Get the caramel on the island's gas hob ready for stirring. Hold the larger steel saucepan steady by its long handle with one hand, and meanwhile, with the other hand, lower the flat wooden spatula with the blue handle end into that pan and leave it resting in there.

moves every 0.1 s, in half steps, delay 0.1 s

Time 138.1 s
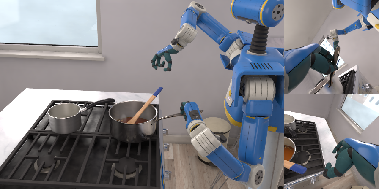C525 R527613567486595473430510571026t516518607i517576607m506543574e578554641 L546628485484555582514584447005t516465624i522443625m505447625e608677458

R523476585
R518482562
R510490532
R505494513
hold
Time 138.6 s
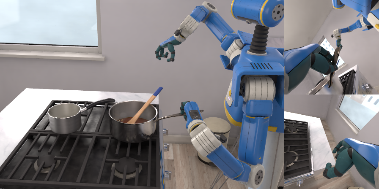C525 R532608586486595473430510571026t516518607i517576607m506543574e595556655 L546628486484555582514584447005t516465624i522443625m505447625e608677458

hold
L503496499t499490497i499506498m500502499
L502496496t500499500i500501500m500501500
L502494494t500502500i500498500m500498500
L504492491t500504500i500496500m500496500
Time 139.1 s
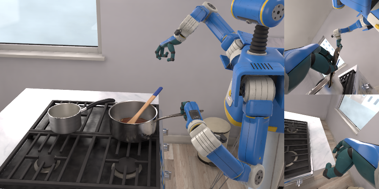C525 R532608586486595473430510571026t516518607i517576607m506543574e596556655 L546628485484555582514584447006t516466624i521443625m505447625e607677458

L507482479t500508500i500490500m500486500
L508474464t500521499i500479500m500478500
L510466450t500519500i500480501
L509464443t499513500i500486500m500484500
L504460434
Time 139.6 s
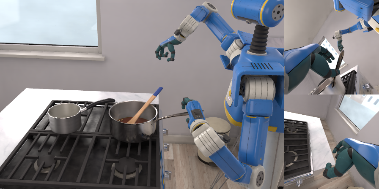C525 R532608586486595473430510571026t516518607i517576607m506543574e596556655 L547624479484555582514584447043t516484624i522424625m505427625e606675452

L500460428
L493460423
L490464426
L491472440
L495478459
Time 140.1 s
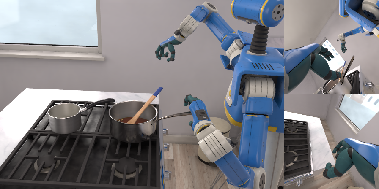C525 R532608586486595473430510571026t516518607i517576607m506543574e596556655 L546615462484555582514584447055t515489624i522418625m505418625e600667439

L500488480
hold
L502496501
hold
hold
